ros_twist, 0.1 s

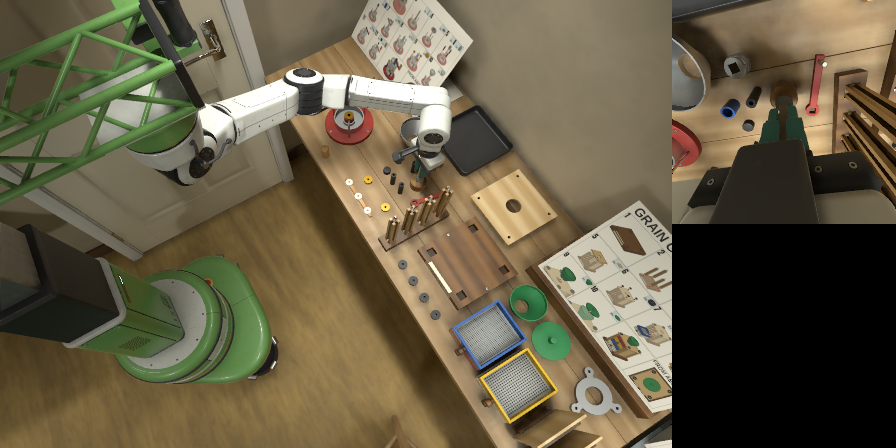R 873 -119 91, 0 0 -100, -1 -100 0, 12. Base. Camera 398 -536 1203, 15 34 -93, 86 -50 -4

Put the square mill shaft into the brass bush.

twist: {linear: {x: -0.010, y: 0.047, z: 0.163}, angular: {x: 0.00, y: 0.00, z: 0.00}}
gripper: {position: 0.000}
cmd_vel: {linear: {x: 0.000, y: 0.000}, angular: {z: 0.00}}
